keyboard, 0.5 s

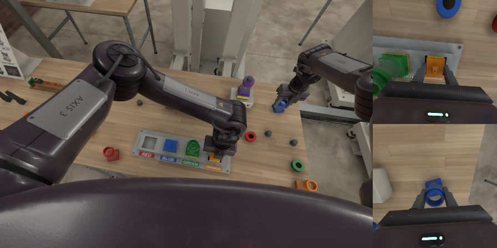R 451 657 452, 0 100 0, 99 0 -13, 43. L 118 657 210, 0 100 0, 98 0 -19, 43. Base. Head 2 62. Camera 695, 0 88 47, 100 0 0

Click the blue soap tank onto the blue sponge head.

R> x13 L> z29
